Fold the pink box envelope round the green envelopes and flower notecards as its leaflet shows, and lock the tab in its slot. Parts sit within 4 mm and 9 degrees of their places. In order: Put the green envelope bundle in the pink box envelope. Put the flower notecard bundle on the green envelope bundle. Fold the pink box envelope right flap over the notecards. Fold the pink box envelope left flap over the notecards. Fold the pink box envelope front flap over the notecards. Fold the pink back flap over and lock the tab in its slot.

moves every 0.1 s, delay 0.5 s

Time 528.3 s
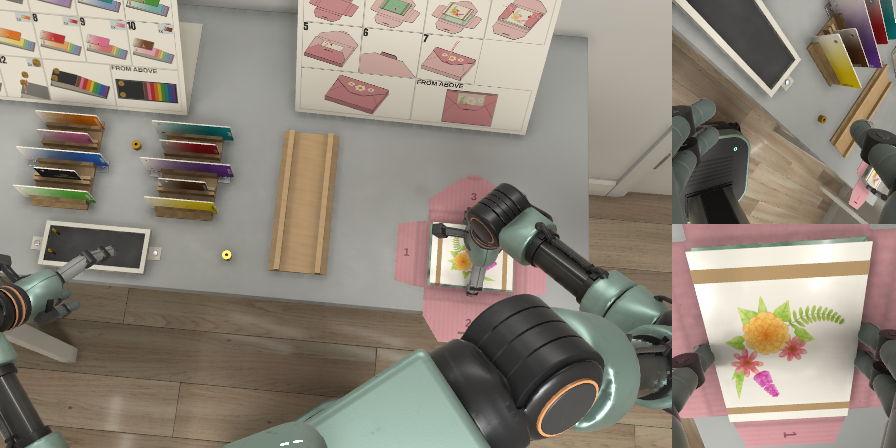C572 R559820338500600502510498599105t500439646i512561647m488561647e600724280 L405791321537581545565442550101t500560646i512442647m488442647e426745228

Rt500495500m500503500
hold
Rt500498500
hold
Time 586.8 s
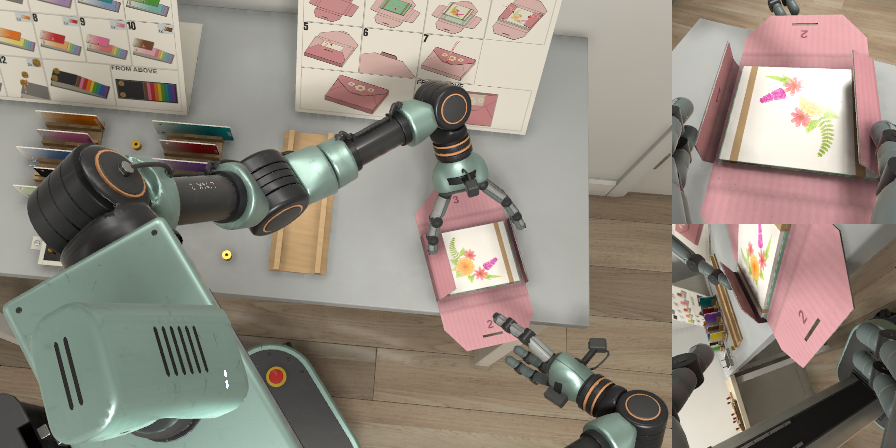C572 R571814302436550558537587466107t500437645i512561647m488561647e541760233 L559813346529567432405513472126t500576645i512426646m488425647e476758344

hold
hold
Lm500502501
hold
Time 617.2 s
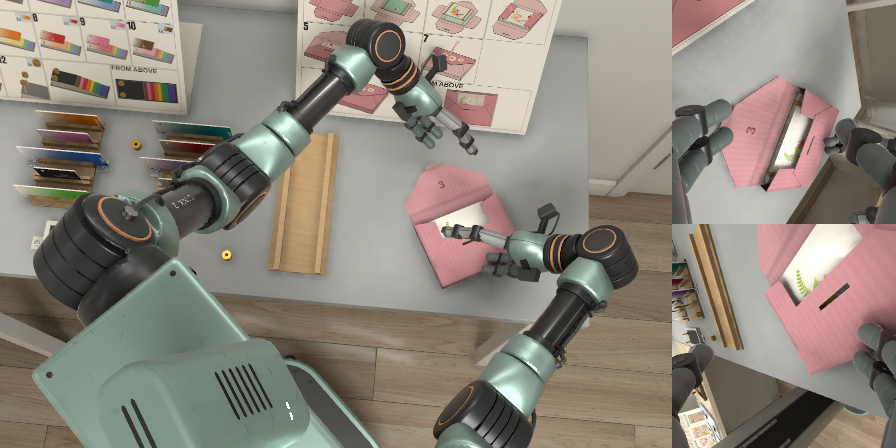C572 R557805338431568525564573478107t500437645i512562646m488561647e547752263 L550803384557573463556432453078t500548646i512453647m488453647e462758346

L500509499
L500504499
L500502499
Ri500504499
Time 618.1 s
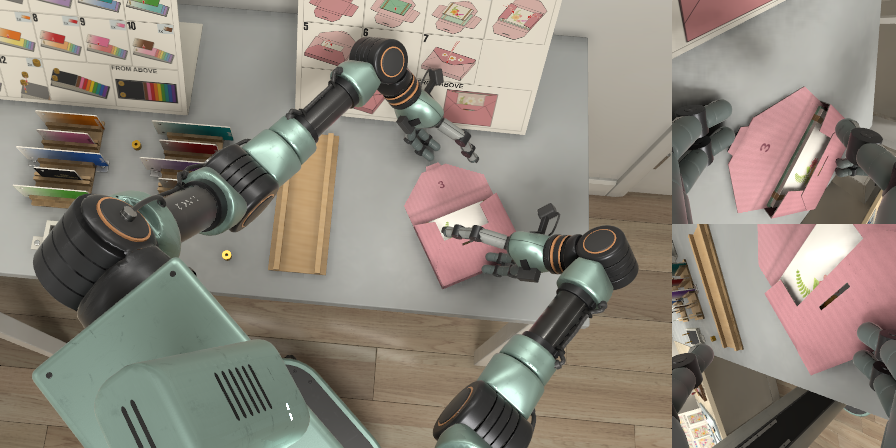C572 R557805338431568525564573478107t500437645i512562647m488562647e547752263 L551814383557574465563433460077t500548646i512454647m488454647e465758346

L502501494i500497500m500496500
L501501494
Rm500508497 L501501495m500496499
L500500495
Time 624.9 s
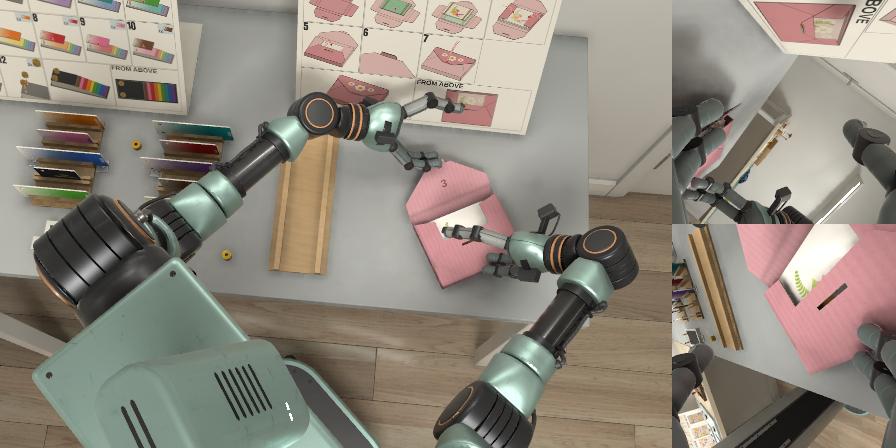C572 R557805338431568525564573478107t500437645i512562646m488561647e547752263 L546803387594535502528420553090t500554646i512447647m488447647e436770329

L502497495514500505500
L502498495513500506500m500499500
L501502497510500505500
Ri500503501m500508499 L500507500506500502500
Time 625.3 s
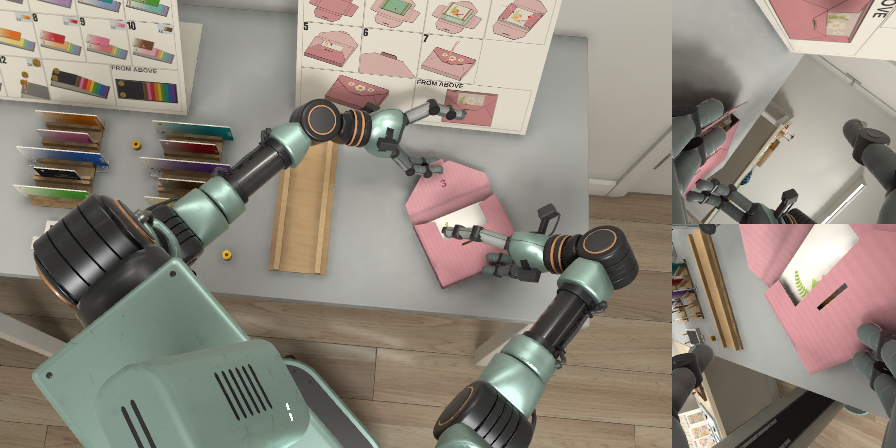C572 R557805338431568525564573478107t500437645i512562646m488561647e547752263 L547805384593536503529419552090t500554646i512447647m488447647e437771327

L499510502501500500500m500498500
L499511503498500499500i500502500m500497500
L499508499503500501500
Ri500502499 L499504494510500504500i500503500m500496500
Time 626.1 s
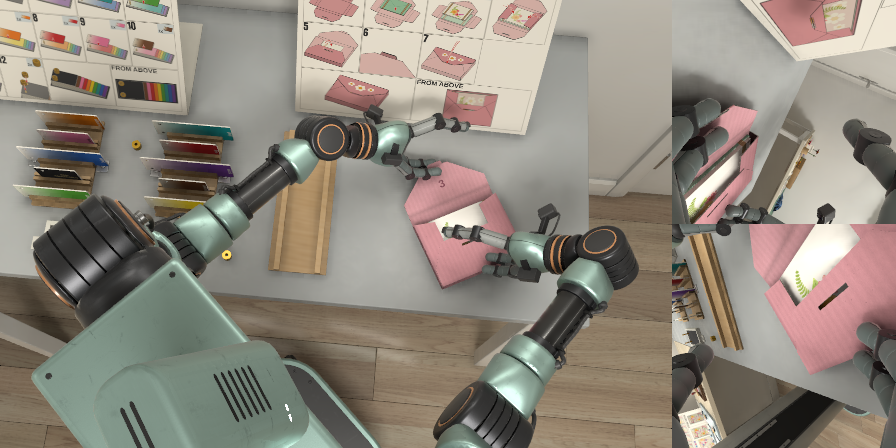C572 R557805338431568525564573478107t500437645i512562647m488562647e547752263 L548808383590542511536413534090t500554646i512445647m488449647e438772322

L502499491507500503500m500492499
L503499492505500502500m500492499
Ri500504498m500509497 L503500493i500503500
L502500495499499500500
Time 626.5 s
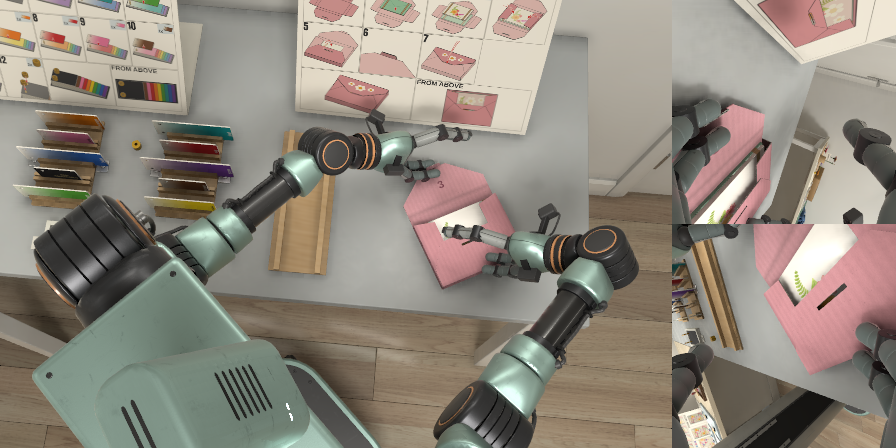C572 R557805338431568525564573478107t500437645i512561647m488561647e547752263 L548810381587546518542411519089t500554646i512446646m488451647e439773316

L501501497495499498500m500497500
Rm500508498 L500501499493500497500i500499501
L500501500494500498500m500498500
Ri500503500m500508499 L500500499497500499500i500497501
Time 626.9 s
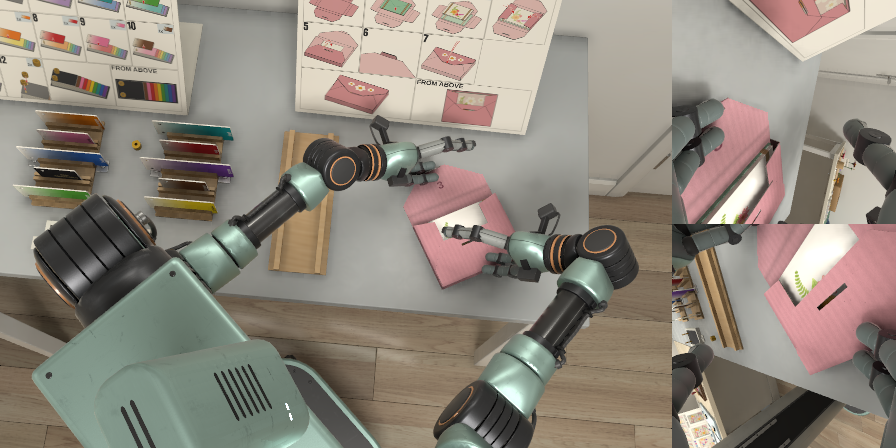C572 R557805338431568525564573478107t500437645i512561647m488561647e547752263 L549810378585547524547412508091t500554646i512448646m488445646e441774311

L500498498501500500500i500496500m500499500
L500494498504500501500i500496500
L500487501505500502500i500495499m500500499
L499482504504501502500t500505500i500492499m500498500
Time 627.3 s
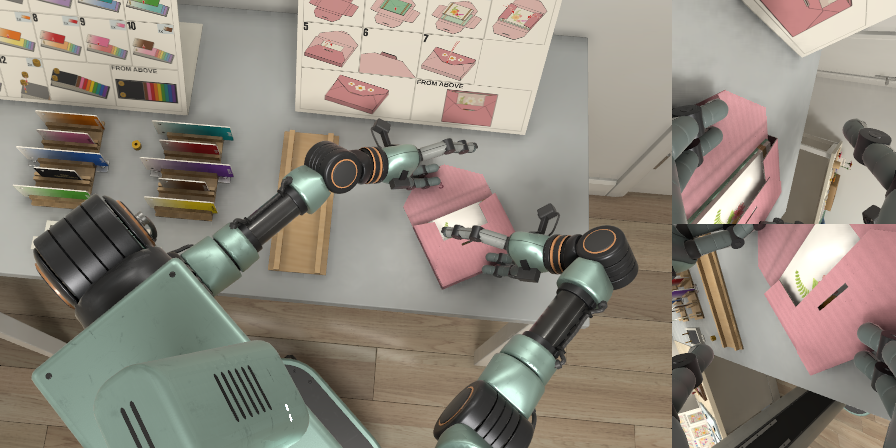C572 R556805338431568525564573478107t500437645i512562646m488562646e547752263 L549810377586547522545412512089t500554646i512451647m488445646e441774311

L497482509502504500500t500507499i500492499m500495500
L496486513500507499500t500506500
L496492515499512499500i500497500
L498497514499516498500
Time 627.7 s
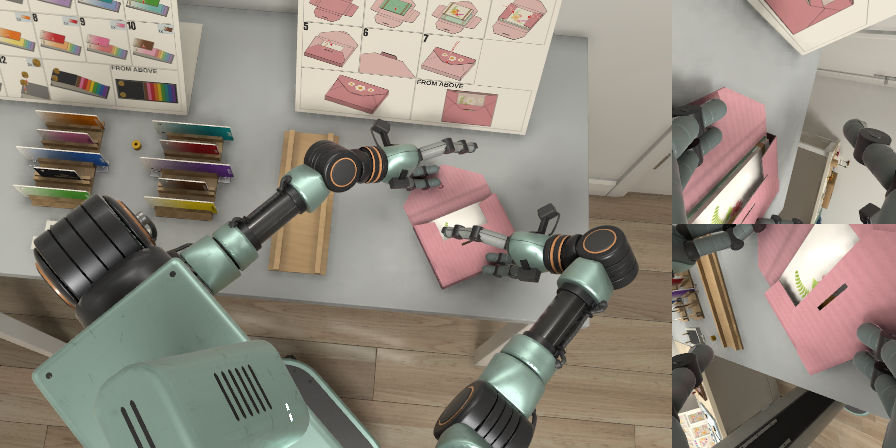C572 R557805338431568525564573478107t500437645i512561646m488562646e547752263 L549809377585547522545412512091t500554646i512449647m488444647e441774311

L498499514498518498500
Rm500508499 L498499513498518498500
L499498511499515498500
L499499507500510499500
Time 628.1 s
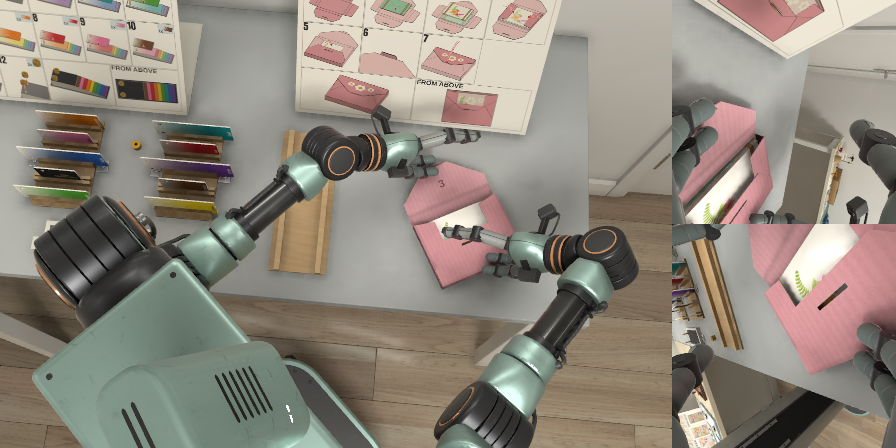C572 R557805338431568525564574478107t500437645i512561646m488562646e547752263 L549803380586547519547412507103t500560645i512441646m488440646e439774315

L499499503500505499500
hold
hold
hold
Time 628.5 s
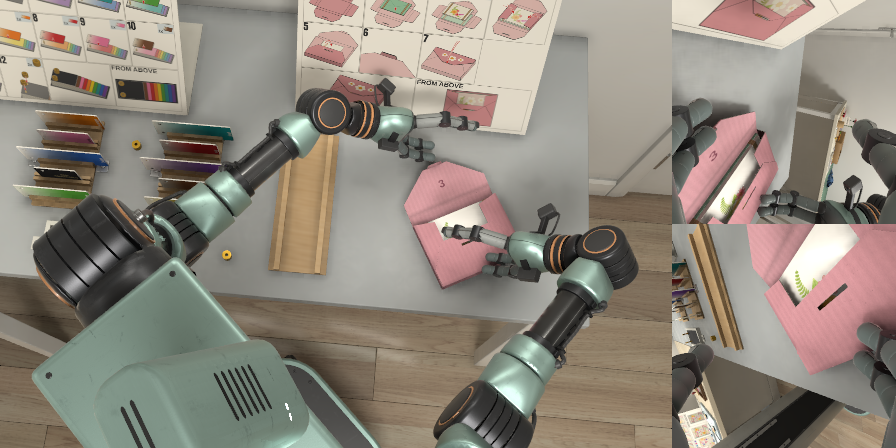C572 R557805338431568525564573478107t500437645i512561646m488562646e547752263 L548802385589545497545411498105t500561646i512439647m488440646e439770331

Ri500503500 L501500497498497500500t500493500i500505500m500506500
L501500495496494500500
L500501493493490500500i500505500m500506500
L500500491491486500500t500499500i500504500
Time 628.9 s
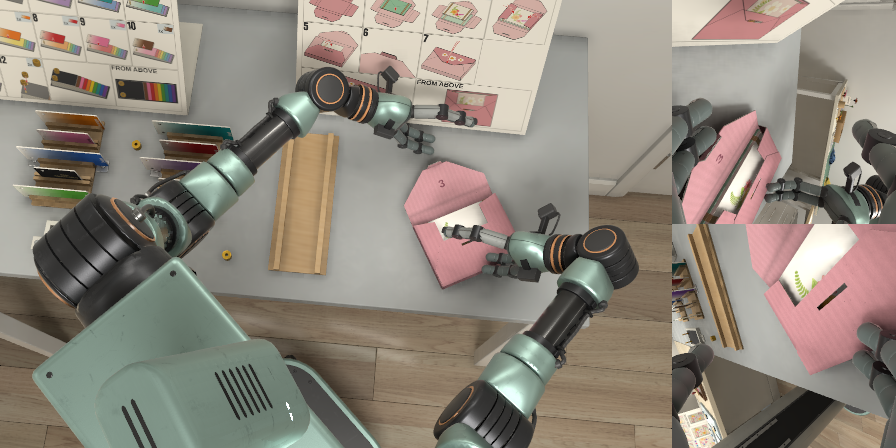C572 R557805338431568525564573478107t500437645i512562647m488561647e547752263 L547802387589543489543410494105t500561646i512439647m488440646e441768336

Rm500509498 L501500490489483499500
L501500490489483499500t500501500i500501500
L501503491490485499500t500496501i500506501m500506501
L501504493492488499500t500499499i500501500m500501500
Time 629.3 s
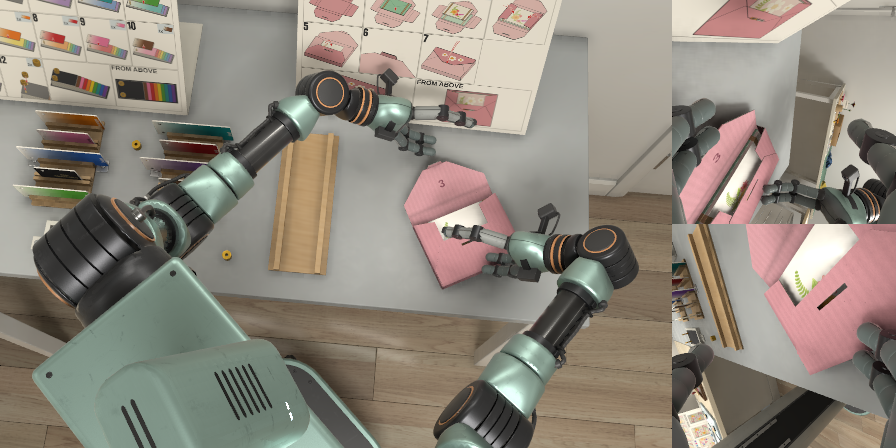C572 R557805338431568525564573478107t500437645i512562647m488561647e547752263 L548802386590543491543410499096t500556646i512443646m488444646e440769334

L500508497495492499500t500495500i500505500m500504500
Rm500509497 L499510501497496500500t500501500i500498500m500498500
Ri500503499 L498510501t500501500
L499507502499500500500i500497500
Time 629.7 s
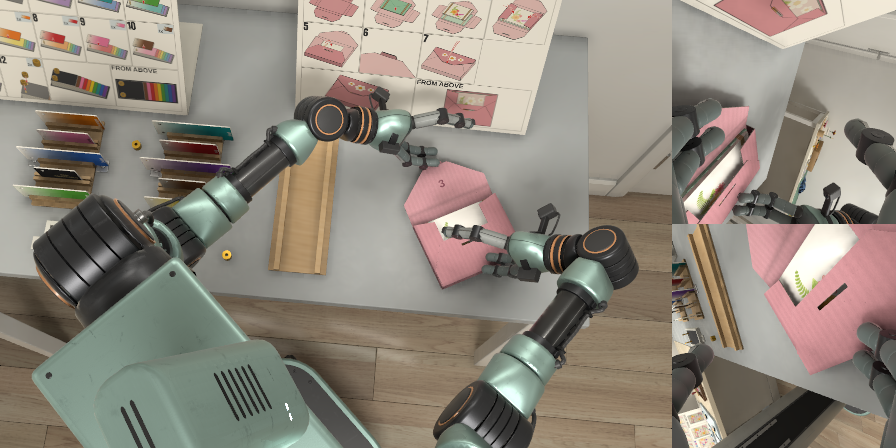C572 R557805338431568525564573478107t500437645i512562647m488561647e547752263 L548802383590542504541411520092t500555646i512446646m488446646e438771326

L499507502498501499500
L499507502
L499505498504500501500
L499503493511500504500
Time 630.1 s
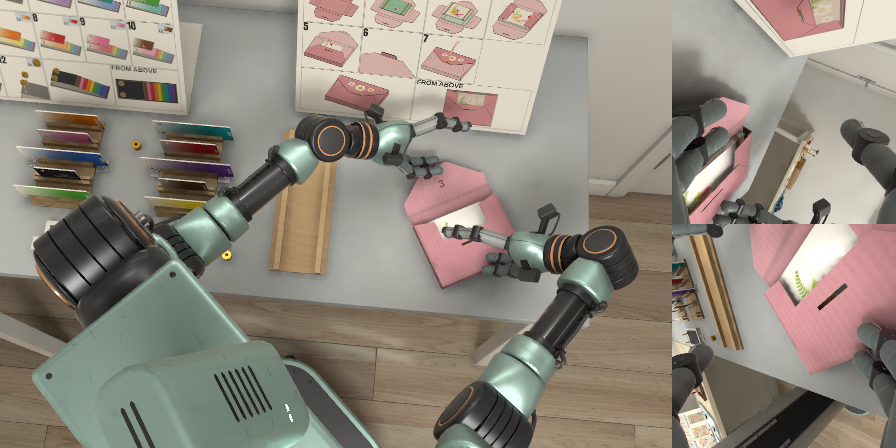C572 R557805338431568525564573478107t500437645i512562647m488561647e547752263 L548805382590542512537413533085t500552646i512450647m488450647e438773321

Rm500508498 L501502490515500506500
L503501490515500507500i500496500
L503500491512500505500
L503499493509500504500i500496499
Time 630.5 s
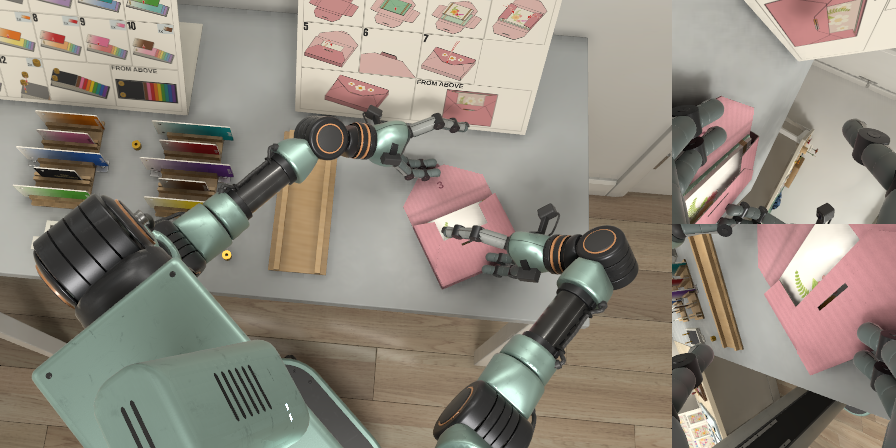C572 R557805338431568525564573478107t500437645i512562646m488562646e547752263 L548809383590542510536413535089t500554646i512448647m488448647e438772322

Ri500503500 L502499493507500503500
L503498493506499502500
L502499494i500499500
Rm500508499 L502500496500500500500i500501500
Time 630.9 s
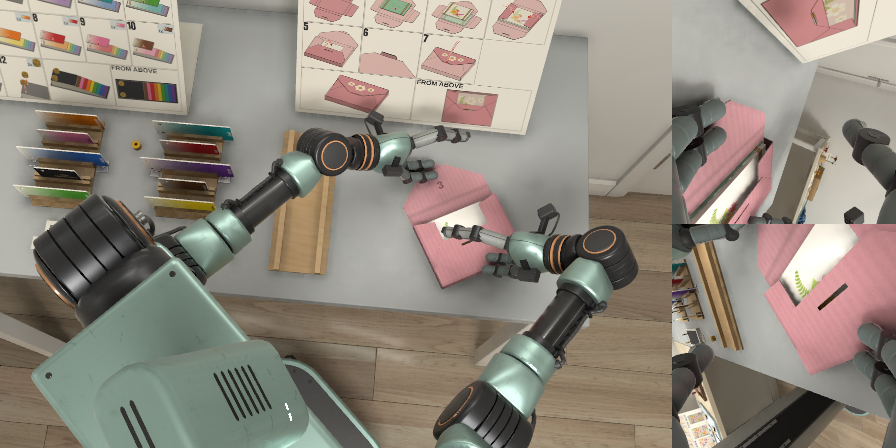C572 R557805338431568525564573478107t500437645i512562646m488562646e547752263 L548810380587546518543411519089t500554646i512449647m488448647e439774316

L500500498495500498500
L500500500493500497500
L499500501494500498500
L500500500496500499500
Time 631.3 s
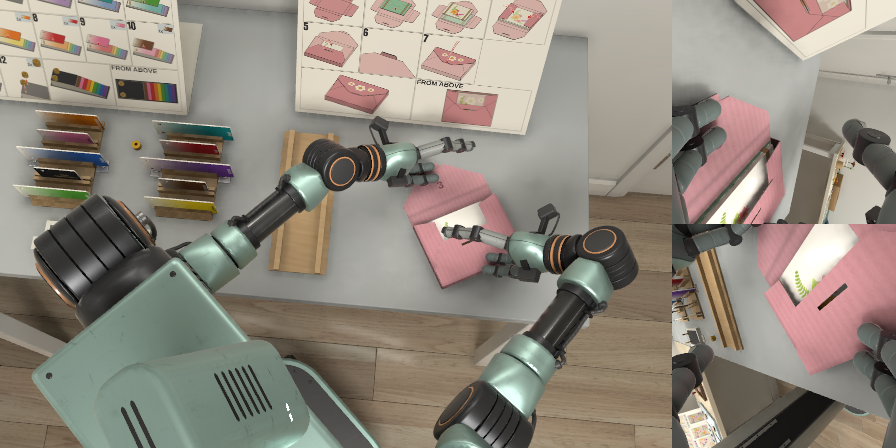C572 R557805338431568525564573478107t500437645i512562646m488562646e547752263 L549810378585547524547412509090t500554646i512446646m488448647e440774311

L500500499498500499500
hold
Li500500501
Rm500509498
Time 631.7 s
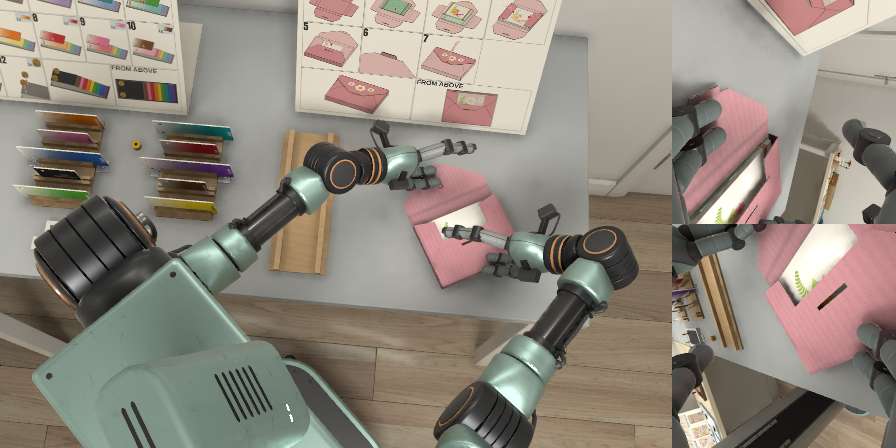C572 R557805338431568525564573478107t500437645i512561647m488561647e547752263 L549810377586547522545412513089t500554646i512447646m488448647e440774311

L500499500
L500496499i500499500
L500492499
L500487499499500499500
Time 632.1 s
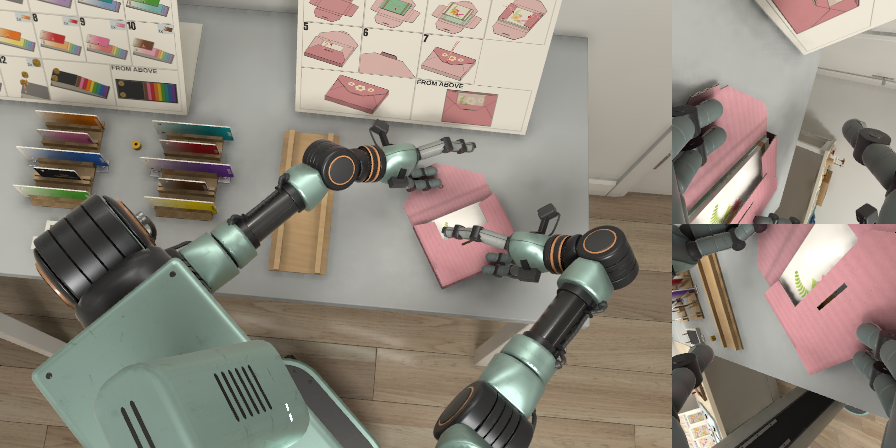C572 R557805338431568525564573478107t500437645i512561647m488561647e547752263 L549810377586546520544411516089t500554646i512448646m488448647e440774312

L500483500
L498483503
L497486507
L496493511
L495500512499500500500
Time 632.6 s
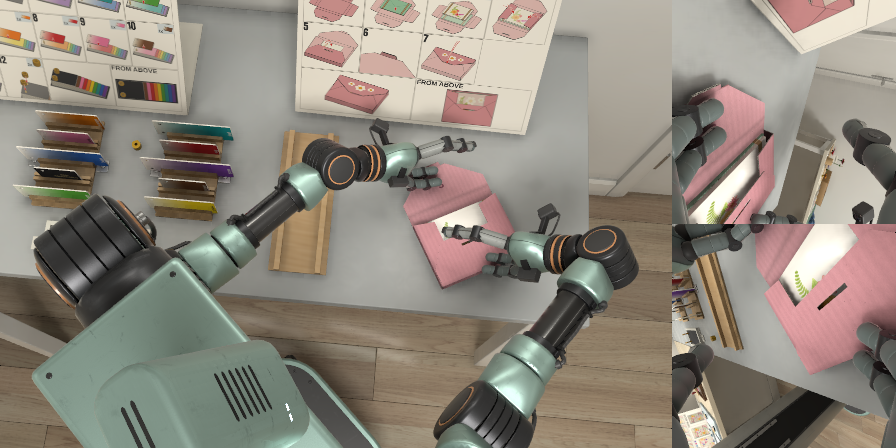C572 R557805338431568525564573478107t500437645i512561647m488561647e547752263 L549808377586546520544411516089t500554646i512447647m488448647e440774312

L496507509
L497511504
L499514501499500499500
L500514500
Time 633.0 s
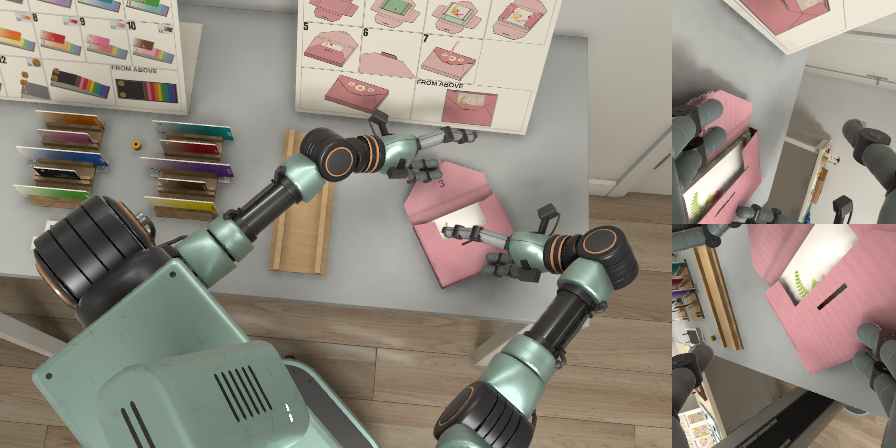C572 R557805338431568525564573478107t500437645i512561647m488561647e547752263 L548802379587546520543411517089t500554646i512447647m488448647e439774313

L500511500
L500507499
L500503499
hold
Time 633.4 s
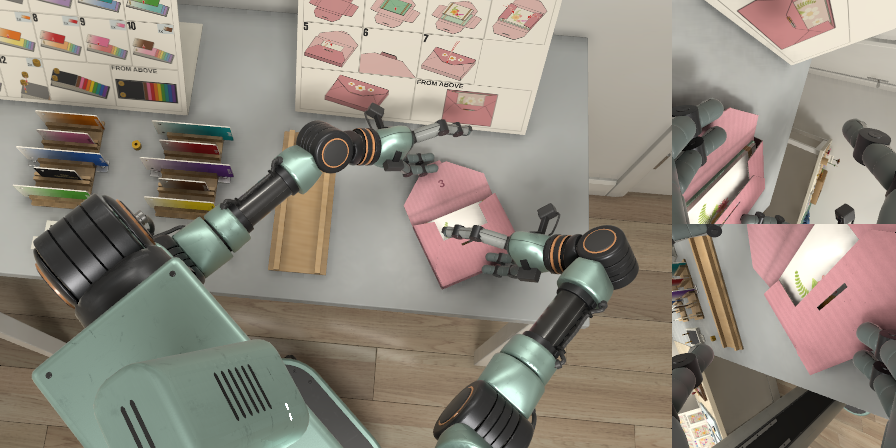C572 R557805338431568525564573478107t500437645i512561647m488561647e547752263 L547806382587546519543411518089t500554646i512447647m488448647e438773317

hold
L501499497
Ri500504499 L502499495501500501500
L502500493502500501500i500500499
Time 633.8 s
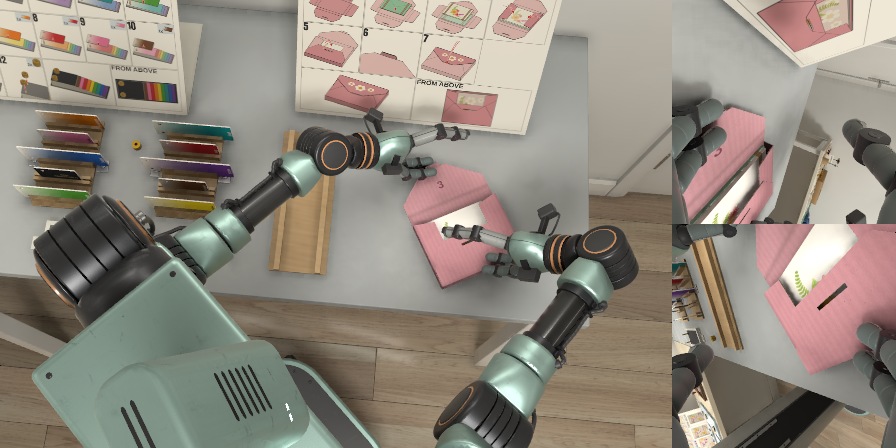C572 R557805338431568525564573478107t500437645i512561647m488561647e547752263 L547810382587545519542411519089t500554646i512447647m488448647e438773317

L502500493503500501500
L502499493503500501500i500499499
L502498494504500502500
Li500498500
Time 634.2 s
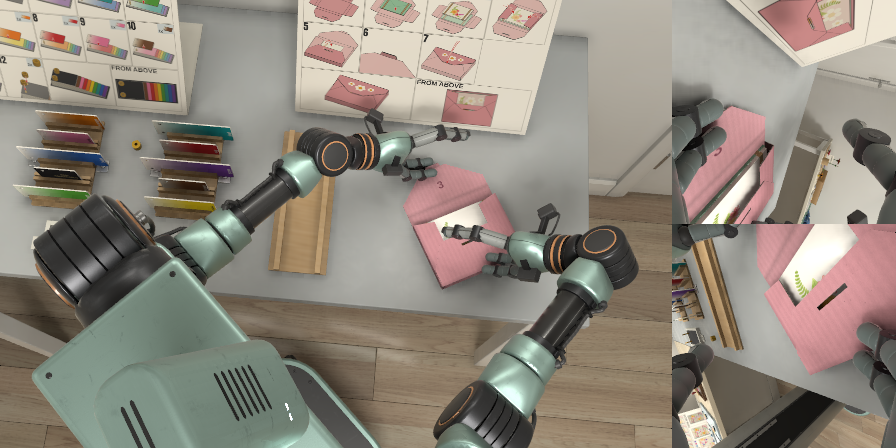C572 R557805338431568525564573478107t500437645i512561647m488562647e547752263 L547810381587546519542411519089t500554646i512447647m488448647e438773317

Li500498500
Li500498500
Li500498500
hold
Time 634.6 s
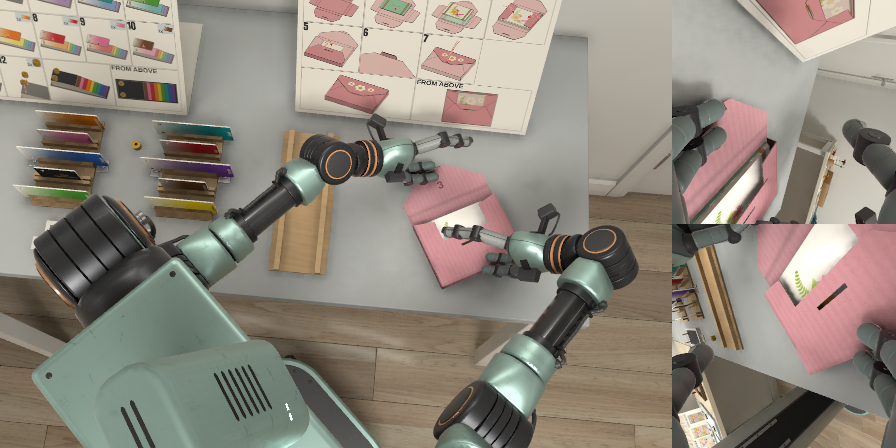C572 R557805338431568525564573478107t500437645i512562647m488562647e547752263 L548810379586546521544411515089t500554646i512448646m488448647e439774314

hold
L501500498501500500500i500497501
L502500496
L502500495501500501500
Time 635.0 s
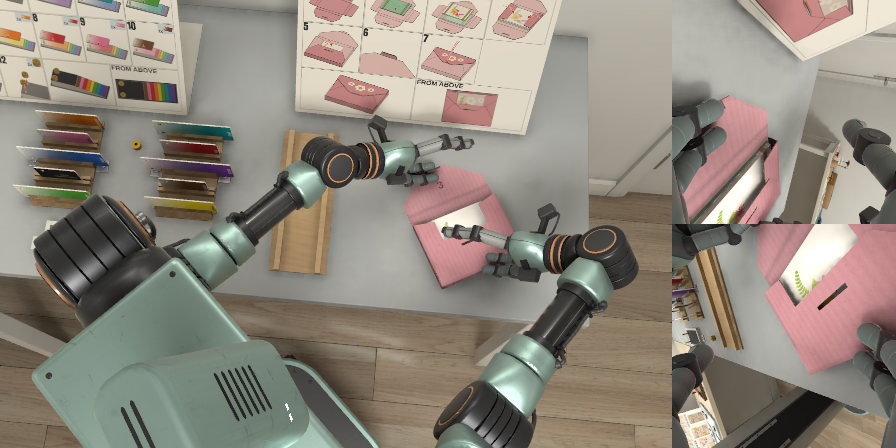C572 R557805338431568525564573478107t500437645i512562647m488562647e547752263 L548810379586547522545412513089t500554646i512448646m488448647e440774313

Ri500503499 L502500495500500500500i500498500
L501500497498500499500
L500500499497500498500
L500500500498500499500i500498499
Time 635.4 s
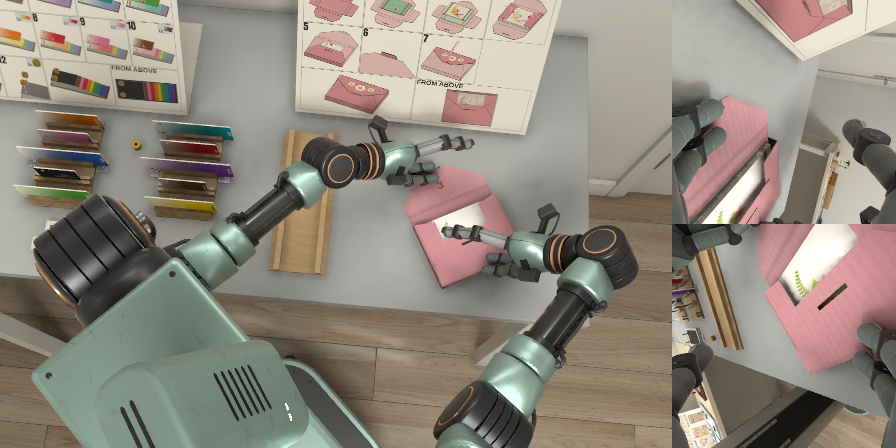C572 R557805338431568525564573478107t500437645i512562647m488562647e547752263 L548810378586547522545412512089t500554646i512447647m488448647e440774312

hold
hold
hold
Rm500509497 L500496499501500501500
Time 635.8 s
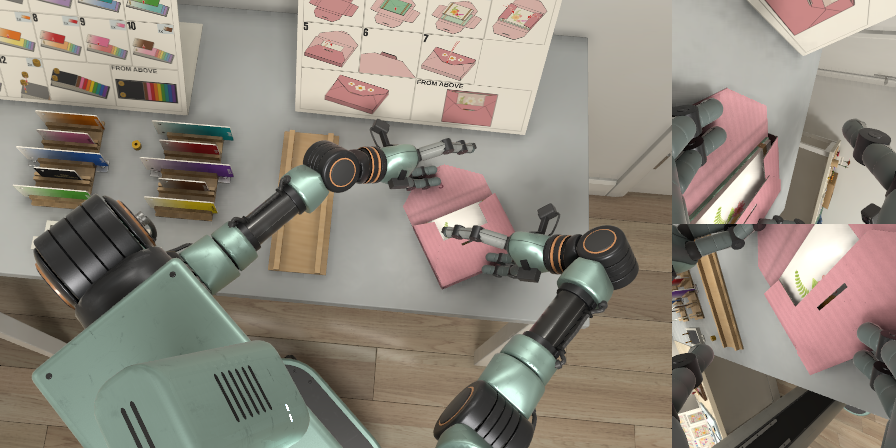C572 R557805338431568525564573478107t500437645i512562646m488562647e547752263 L549810377586547521545412513089t500554646i512447647m488448647e440774311

L500493499503500501500
L499487500505500502500
L498483503505500502500t500505500i500496500m500495500
Ri500503500m500509498 L497482508503503501500t500508500i500494500m500492500
L497486512500507499500
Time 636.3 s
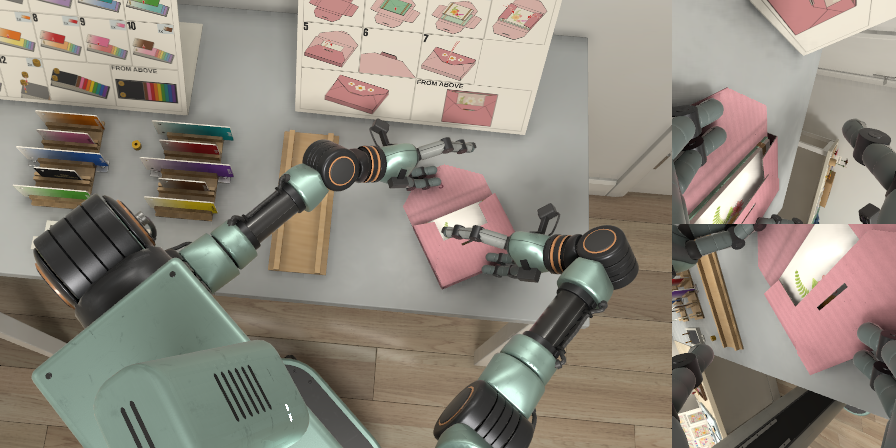C572 R557805338431568525564573478107t500437645i512562646m488562647e547752263 L549810377586546521544412514089t500554646i512447647m488448647e440774312

L497492514498513498500
L498497515498517498500
Rm500508499 L498499515499519498500
L498499513499518498500
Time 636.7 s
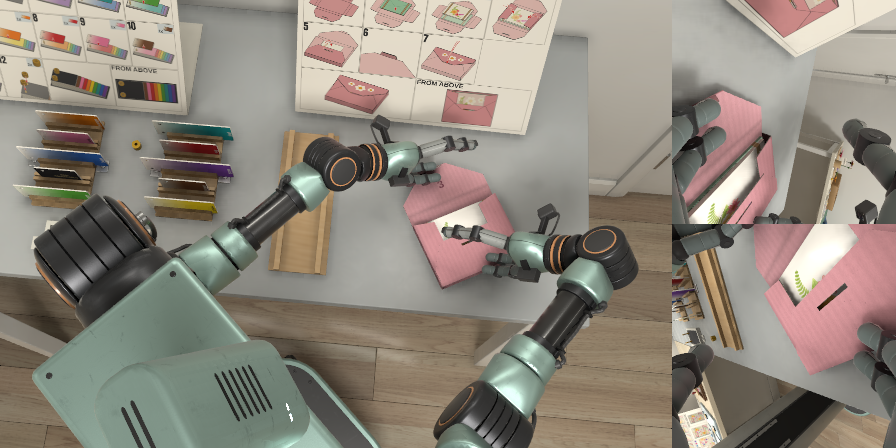C572 R557805338431568525564574478107t500437645i512562646m488562646e547752263 L549805377585547524547412509092t500555646i512445646m488446647e440774311

L498499510499514498500
Ri500503500 L499499507499510499500
hold
L500499501500502500500
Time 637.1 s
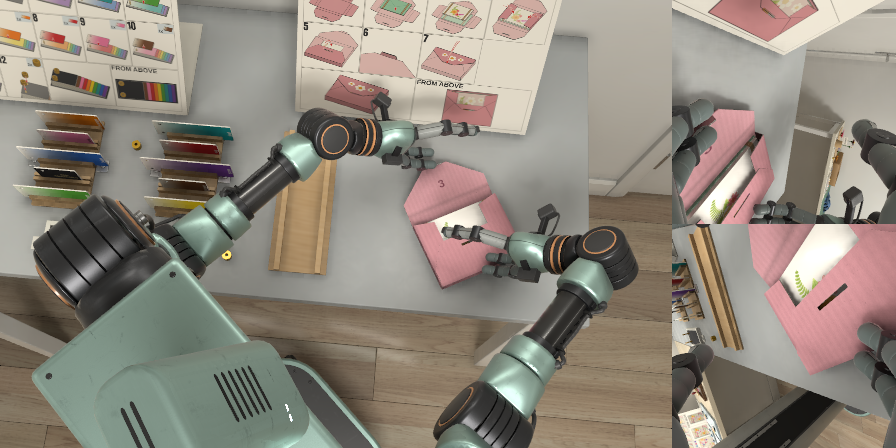C572 R557805338431568525564573478107t500437645i512562646m488562646e547752263 L548802382588546509546411503104t500561646i512440646m488440647e438772323

hold
hold
R500501499 L500503498
R501499498 L501507497
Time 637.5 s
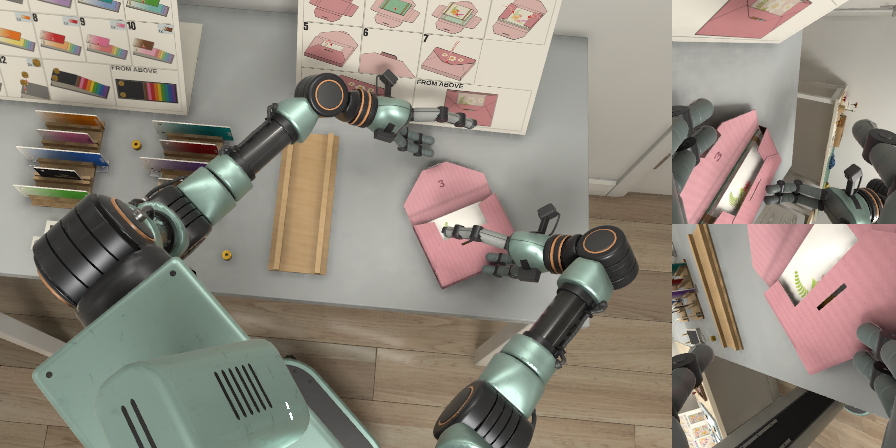C572 R557805338431568525564573478107t500437645i512561647m488561647e547752263 L547802387589544490544410495104t500561646i512440646m488440647e440768335

R504499494 L502512495
R505500490 L503513493
R504502491 L504510489
R501503494m500496500 L505505486
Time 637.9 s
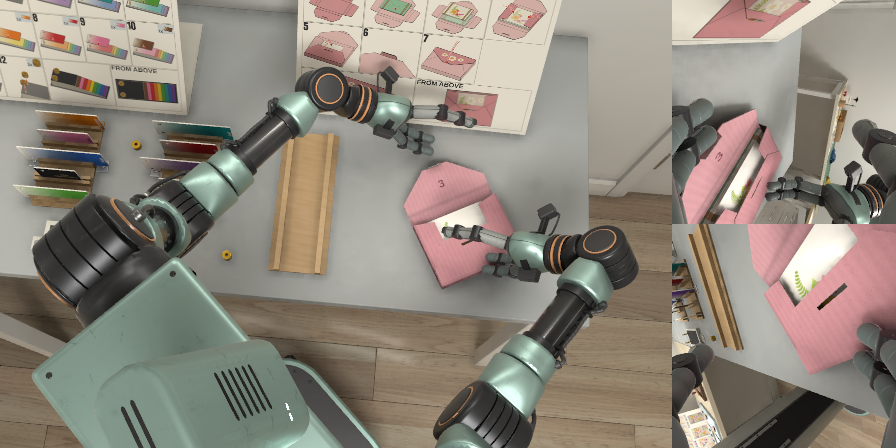C572 R557805338431568525564573478107t500437645i512561647m488562647e547752263 L547802387589544488543410494104t500561646i512440646m488440647e441768336

R499503497m500493501 L504501488
Ri500506498 L503499490
Ri500507498 L503490491
L504480490
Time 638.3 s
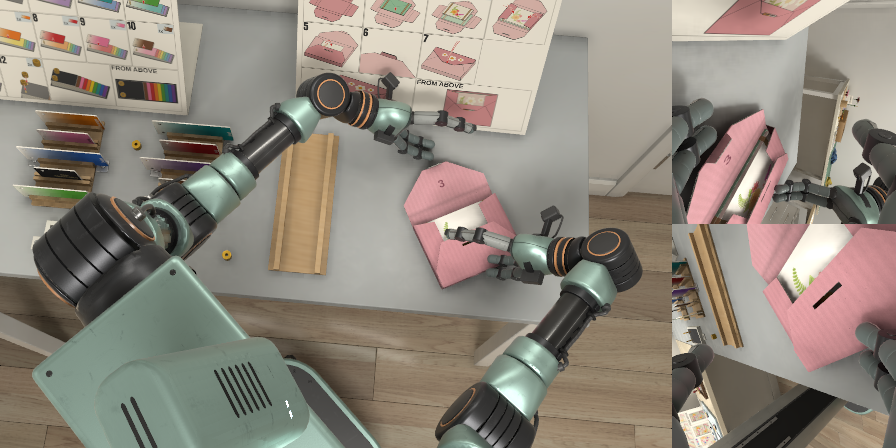C572 R558805336430567525564574478110t500437645i512560647m488568646e547753262 L548806386589544488543410494104t500561646i512440646m488440647e442768335

R499501498i500508498 L505476488
L505478486
Ri500509498 L505479485
L506480485
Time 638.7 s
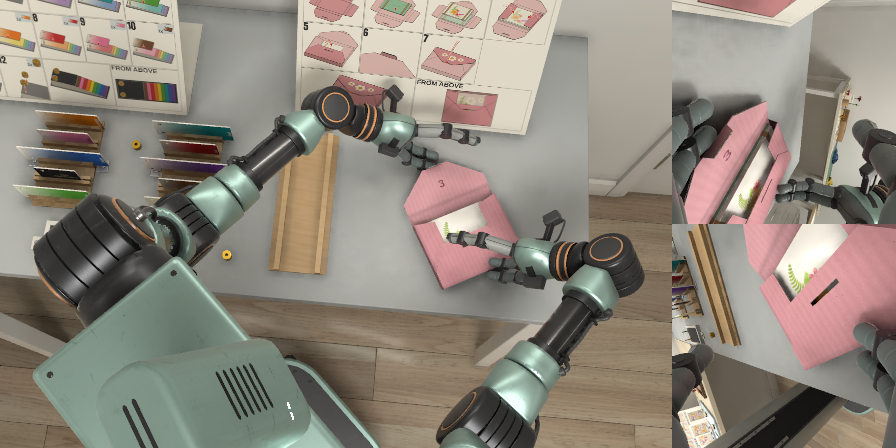C572 R558806335430567525564574478107t500437645i512559647m488563646e548753261 L550808381589544489543410494104t500561646i512440646m488440647e443770331

L506484484
Ri500510498 L507488483
L508490481
L507491481
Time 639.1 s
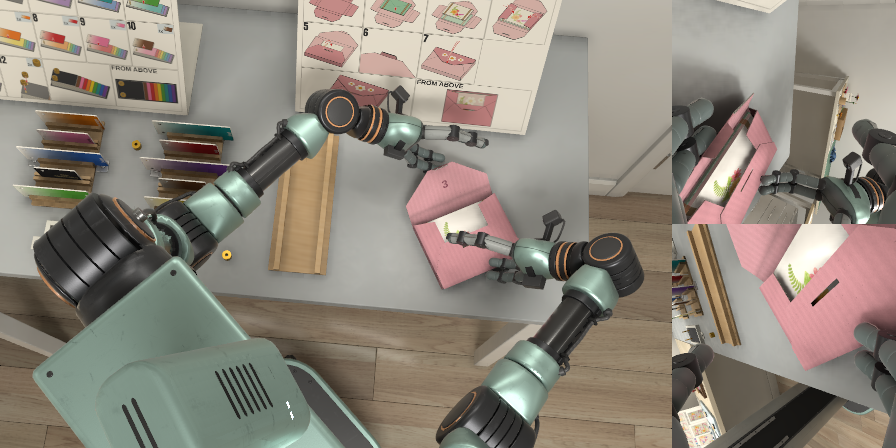C572 R558806335430567525564574478106t500437645i512559647m488562646e548753261 L551800377589544489544410494105t500561646i512440646m488439647e442771328

L507493482
Ri500511498 L507496484
L507498484m500501500
L506499483
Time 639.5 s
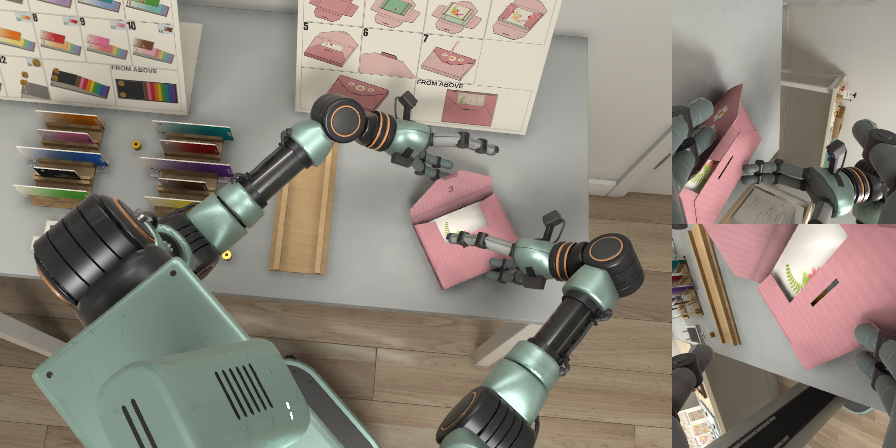C572 R558806335430567525564574478106t500437645i512560646m488562646e548753261 L554793371589544489543410494105t500561646i512440646m488439647e443772324

Ri500511498 L507502482m500502500
Ri500512498 L508507480
L507512481
L506515484m500501500
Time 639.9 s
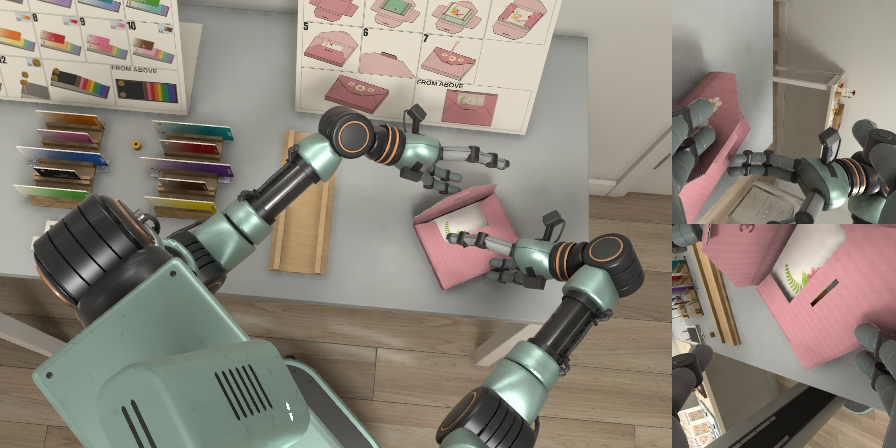C572 R558806335430567525564574478107t500437645i512560647m488562646e548753261 L557791364589544489544410494105t500561646i512440646m488439647e446773317

L504516489
Ri500512497 L503515493
Ri500513497 L502511495
L501508496m500498500
